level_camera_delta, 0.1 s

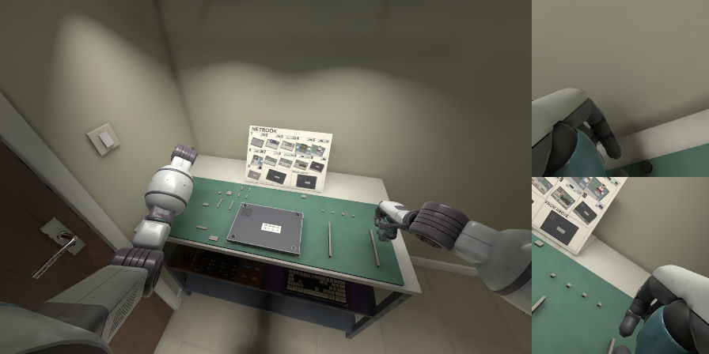R 394 580 387, 2 100 6, 22 -7 97, 4, tips 24 41 133, 26 76 135, 9 54 93. L -454 681 687, 1 100 4, 100 -1 4, 6, tips 24 -39 133, 26 -78 135, 9 -54 93. Base. Head 13 41. Camera 722, 0 65 76, 100 0 0

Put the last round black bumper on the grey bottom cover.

R500500500500500500501t500499500i500499500m500500499 L500504505500500500499t500500500m500500500 B500500500 E500500
